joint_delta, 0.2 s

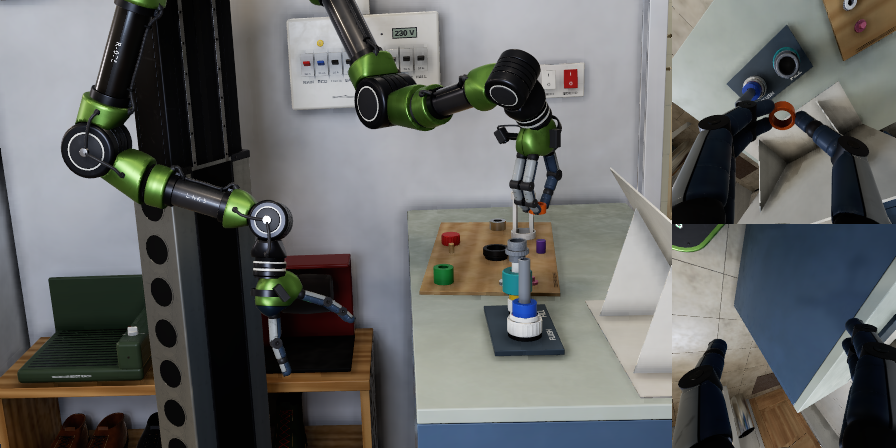R joints -25 -31 103 -17 -75 -21, 296 -146 878, 47 28 -83, 42 76 50, 126, tips 0 -75 146, 12 74 147, -12 74 147. L joints -20 30 77 -42 -107 -96, 621 97 1113, 0 1 -100, 23 97 1, 21, tips 0 20 145, 12 -19 146, -12 -19 146. Torso joints 840. Base. Camera 1230 -1355 1500, -57 78 -26, 82 57 -5

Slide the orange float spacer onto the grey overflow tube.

R500500500500500499500t500500500i500500500m500500500 L447552389516552540485t500492498i500507498m500507498 B500500500
